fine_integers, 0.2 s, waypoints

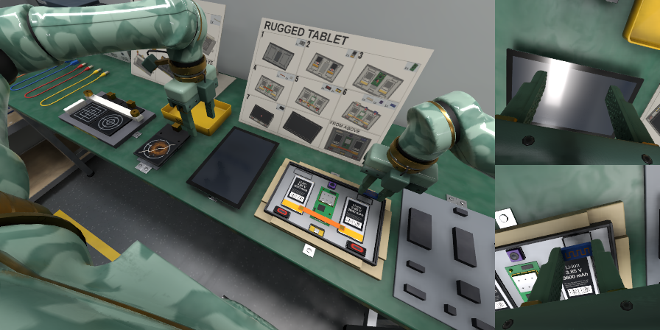R 518 -106 853, 1 0 -100, 0 -100 0, 31. L 455 320 934, 0 0 -100, 100 1 0, 66. Base. Camera 175 36 1264, 53 29 -80, 49 -87 0
51815,-10566,85331,-31393,-34,-97,3084,45454,32039,93404,22110,22308,-44,6578,0,0,0

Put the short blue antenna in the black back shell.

51778,-10604,84376,-31398,-29,-102,0,45451,32037,93403,22110,22309,-45,6578,2,-1,0
